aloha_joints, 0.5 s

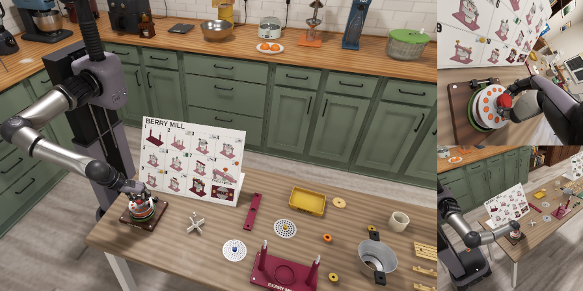R joints 141 85 21 102 113 39 142, 454 -330 95, 0 0 -100, 78 62 0, 24, tips 12 21 104, 20 57 105, 5 58 105, -8 34 53. Torso joints 807. Base. Camera 1037 -806 921, -36 68 -64, 89 46 -1
[2.453, 1.489, 0.361, 1.775, 1.969, 0.680, 2.476, 0.30, 0.012, 0.021, 0.104, 0.020, 0.057, 0.105, 0.005, 0.058, 0.105, -0.008, 0.034, 0.053, 0.807, 0.000, 0.000, 0.000]

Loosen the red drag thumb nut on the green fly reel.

[2.024, 1.206, 0.655, 1.399, 2.553, 1.103, 1.443, 0.11, 0.015, 0.039, 0.099, 0.019, 0.047, 0.102, 0.004, 0.049, 0.102, -0.008, 0.034, 0.050, 0.808, 0.000, 0.000, 0.000]
